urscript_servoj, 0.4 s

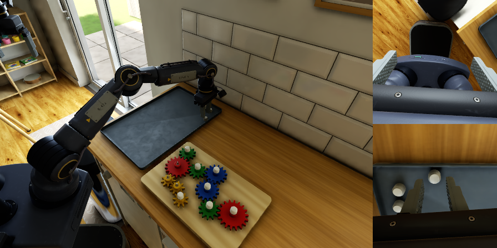R joints 31 58 -67 36 44 84 64, 430 -693 957, -2 -2 -100, -77 64 0, 32. L joints -49 28 -3 59 -13 108 44, 378 -16 1287, 0 0 -100, 0 -100 0, 110. Torso joints 543. Base. Camera -381 -611 1627, 74 1 -67, -1 -100 -2
servoj([0.5474, 1.0171, -1.1669, 0.6334, 0.7631, 1.4666, 1.1183]) # right
rq_move(181) # right
servoj([-0.8573, 0.4802, -0.0464, 1.0356, -0.2276, 1.8775, 0.7714]) # left
rq_move(0) # left
set_torso([0.543])
set_base([0.000, 0.000, 0.0000])

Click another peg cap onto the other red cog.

servoj([0.5551, 1.0570, -1.1718, 0.6515, 0.7915, 1.4231, 1.1058]) # right
servoj([-0.8577, 0.4807, -0.0464, 1.0316, -0.2277, 1.8808, 0.7710]) # left
set_torso([0.542])
set_base([0.000, 0.000, 0.0005])
